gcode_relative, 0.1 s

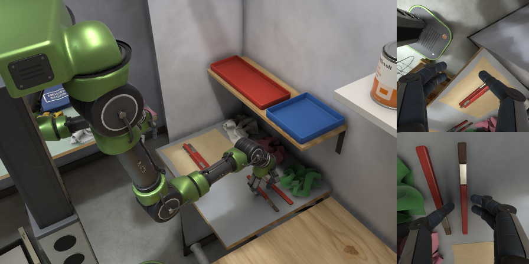R 562 -162 930, 0 0 -100, -100 1 0, 30, tips 0 -24 146, 12 23 147, -12 23 147. L 292 225 1002, 8 -1 -100, 83 56 6, 59, tips 0 39 145, 12 -38 147, -12 -38 147. Base. Camera -50 -884 1997, 35 68 -64, 86 -50 -7

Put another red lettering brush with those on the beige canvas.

T1 G91 G1 X0.3 Y0.8 Z-3.2 A0.0 B0.0 C0.0 S30.6
T2 G91 G1 X0.0 Y0.0 Z0.0 A0.0 B0.0 C0.0 S59.6
